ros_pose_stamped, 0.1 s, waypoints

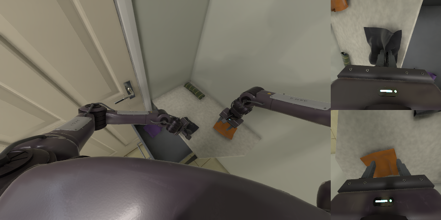R 482 -315 877, 0 0 -100, 71 71 0, 60. L 445 -69 831, 36 -36 -86, -60 61 -51, 9. Base. Head 9 57. Camera 125 9 1530, 53 8 -84, 15 -99 0
right_pose: {position: {x: 0.4815, y: -0.3152, z: 0.8769}, orientation: {x: -0.384, y: -0.923, z: 0.000, w: 0.001}}
right_gripper: {position: 0.0603}
left_pose: {position: {x: 0.4446, y: -0.0689, z: 0.8307}, orientation: {x: -0.367, y: 0.891, z: -0.246, w: 0.103}}
left_gripper: {position: 0.0088}
base: {forward: 0.0000, left: 0.0000, turn_left: 0.000}
head: {pan: 0.152, tilt: 0.998}

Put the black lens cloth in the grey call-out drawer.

right_pose: {position: {x: 0.4813, y: -0.3150, z: 0.8772}, orientation: {x: -0.385, y: -0.923, z: 0.002, w: 0.000}}
left_pose: {position: {x: 0.4453, y: -0.0699, z: 0.8273}, orientation: {x: -0.372, y: 0.901, z: -0.207, w: 0.086}}
left_gripper: {position: 0.0399}
base: {forward: -0.0001, left: 0.0001, turn_left: 0.001}
head: {pan: 0.163, tilt: 0.988}
